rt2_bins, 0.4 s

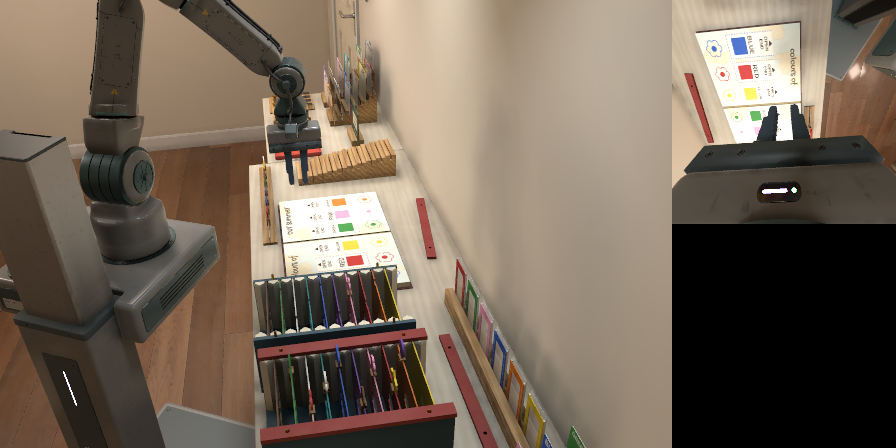R 291 -279 232, 0 -1 -100, -47 88 -1, 18. Base. Camera -811 -805 847, 79 32 -52, 34 -94 -5

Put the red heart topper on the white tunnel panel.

0 150 188 98 128 128 128 213 128 128 128
